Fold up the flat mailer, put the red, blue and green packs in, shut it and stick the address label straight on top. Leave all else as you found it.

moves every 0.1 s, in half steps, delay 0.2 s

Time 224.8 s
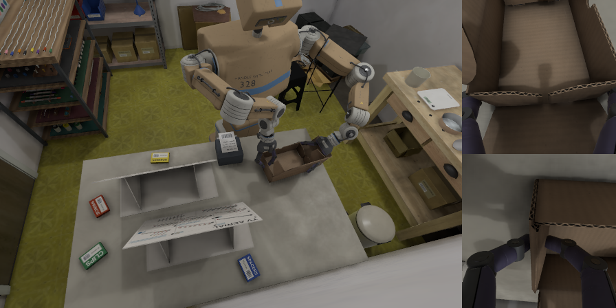C559 R550733378509593464594503533009t500487644i500513643e507638381 L598735391430567476471503596126t500586640i500426647e650664461

Lt500498501i500492495
Lt500497502i500498499
Rt500523487i500474488
Lt500498501
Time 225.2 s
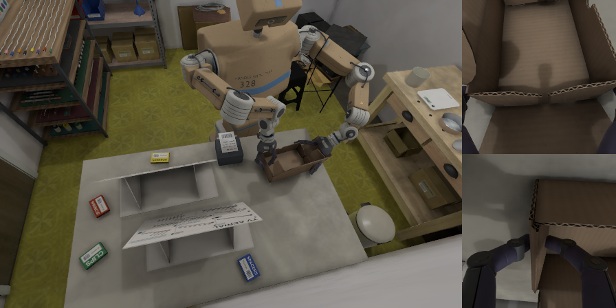C559 R550733378509593464594503533009t500487644i500513643e507638381 L598735391430567476471503596126t500590636i500413638e650664461

hold
hold
L498496502
hold
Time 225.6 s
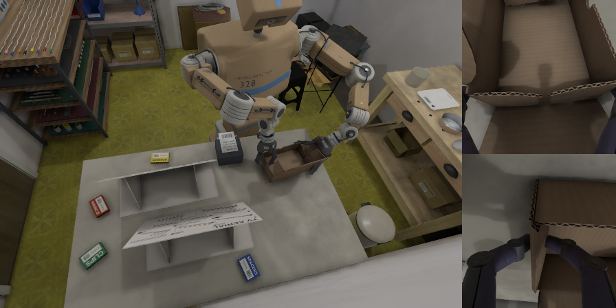C559 R550733378509593464594503533008t500488644i500512644e507638381 L598735391429567476471503596126t500588638i500413639e650664461

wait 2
L505484508502500498500t500499501i500501501
L515466515504498494500
L528444526507496490500i500501500
L537426537509494489500
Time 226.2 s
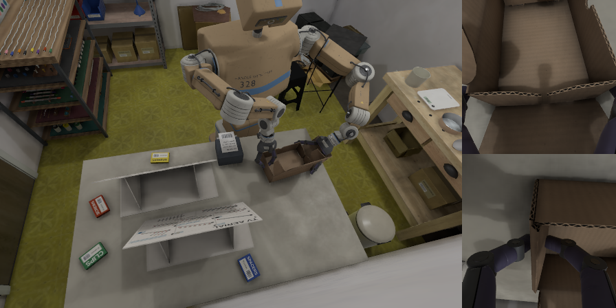C559 R550733378509593464594503533008t500488644i500512644e507638381 L598734391430567477471503596126t500587638i500413639e651663461

L539416543509496487500
L535420543507498485500e518436531
R498500502500502500500 L525434534505500486500
L514458521505502492500
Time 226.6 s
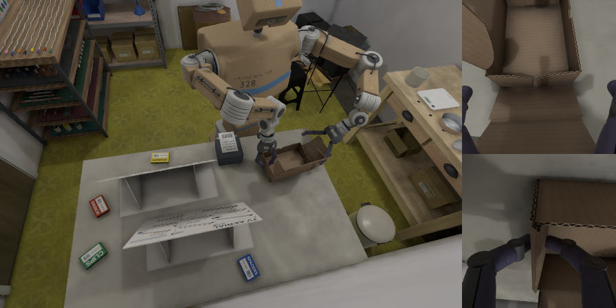C559 R550733378509593464594503533008t500488644i500512644e507638381 L606720398436574478467501595126t500586639i500415639e657653469

L505478510
hold
hold
hold
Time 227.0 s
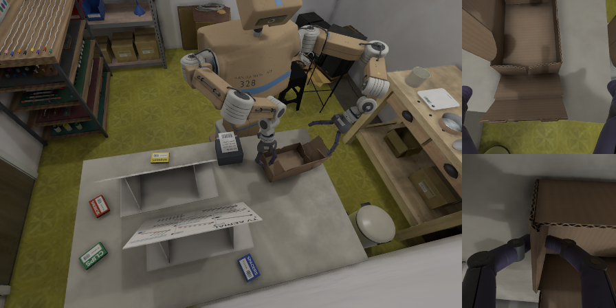C559 R550733378509593464595503532008t500488644i500512644e507638381 L611711403442579480467500595126t500586639i500414639e659645473

L494498502496504496500t500487507i500510507
L490498503490512493500
L486496503483520489500t500489506i500511507
L482496503477528484500t500493502i500513503
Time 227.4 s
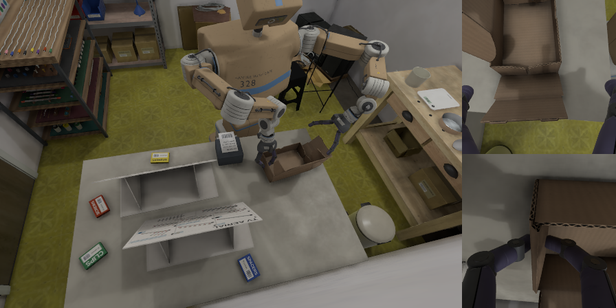C559 R550733378509593464595503532008t500488644i500512644e507638381 L610711404443579480472504596126t500577644i500420643e659645473

L478496504473532482500t500495501i500513502
L478496504471534482500t500496500i500513500
L478496504471534480500t500495500i500511500
L476496502471534480500t500491500i500511500
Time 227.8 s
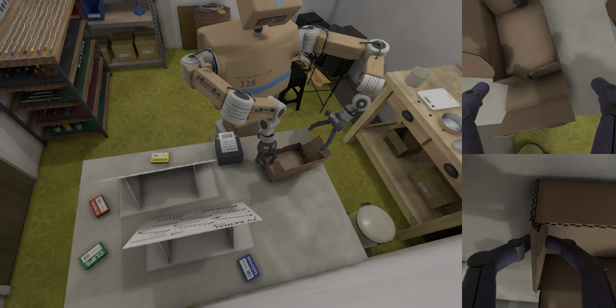C559 R550733378509593464595503532008t500488644i500512644e507638381 L606711404448582477496525597118t500570646i500435647e659643473

L474496500473536480500t500490500i500511500
L470498494475536480500t500491500i500511500e491486481
L463498485477538480500t500493500i500511500e483484467
L458500477479538480500t500493500i500511500e474488454
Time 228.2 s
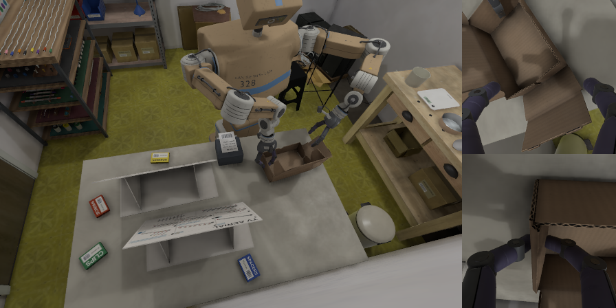C559 R550733378509593464595503532008t500488644i500512644e507638381 L601711404454584473526542587094t500559647i500448647e658641471

L454502470482540479500t500493500i500512500e468488445
L454502468484540479500t500492500i500512500e459484441
L450502466483540481500t500491500i500505500
L447506464483538483500t500491500i500505500
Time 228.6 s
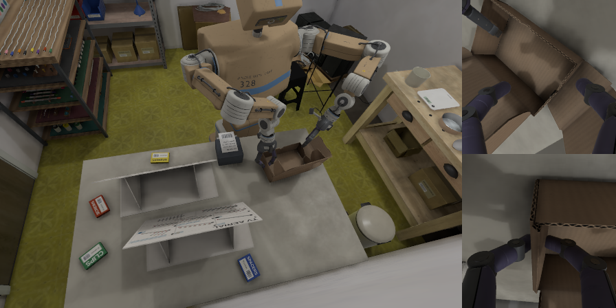C559 R550733378509593464595503532008t500488644i500512644e507638381 L592712397459587474557547568072t500550647i500462647e651638460

L441512457487536487500t500491500
L434516449489536491500t500492500
L428522446489536493500t500498499i500506499
L428526448490530495500t500490498i500518496
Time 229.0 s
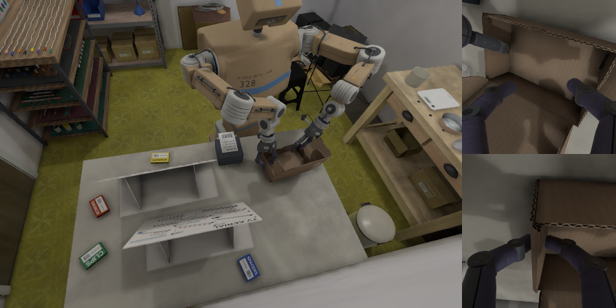C559 R550733378509593464595503532007t500488644i500512644e507638381 L582714389461589476576546546058t500540647i500466647e642637451

L427530456494520498500t500496499i500505499e426516450
L432530467496512500500t500488499i500511498
Rt500522487i500475489 L447526480t500501501i500490502
L465518489498500500500
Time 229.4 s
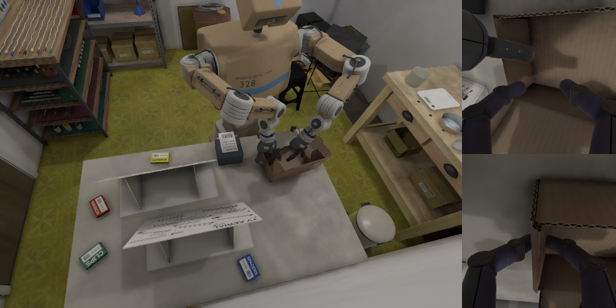C559 R550733378509593464595503532007t500489644i500512644e507638381 L566721378459589480585545527040t500533645i500476645e626640438

L482508497
hold
hold
hold
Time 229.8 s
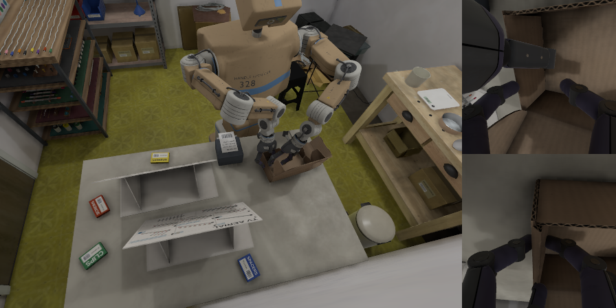C559 R550733378509593464595503532007t500489643i500513644e507638381 L560724376459589480585545526049t500533646i500468647e618644434

hold
hold
L502498504
hold
L502496504
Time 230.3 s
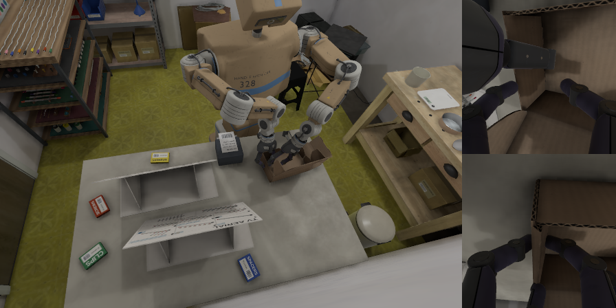C559 R550733378509593464595503532007t500489643i500513644e507638381 L560724376459589479585546526050t500534646i500467647e618644434

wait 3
Rt500519489i500479491
Rt500517490i500481493
Rt500516491i500483494
Rt500515492i500485495
Ri500486495
Rt500514493i500486496
Ri500487496 L500498502
L500502502
Rt500513493 L500504504
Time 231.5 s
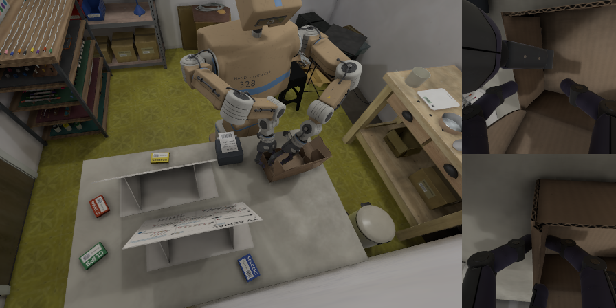C559 R550733378509593464595503532008t500489643i500513645e507638381 L560724376459589479585546526050t500534646i500467647e619643434

Ri500488496 L500508504
L502510504500502500500
L504512504
R500502502 L504516504
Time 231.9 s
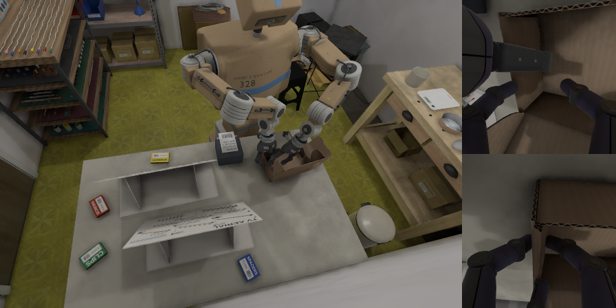C559 R550733378509593464595503532008t500489643i500513645e507638381 L560726376459589479585546526050t500534646i500467646e619644434

R500504502t500515493i500487496 L504520504
R500504502 L504522504i500504501
R502504502i500490497 L504522504i500506501
Rt500513494i500489496 L502522504i500508502
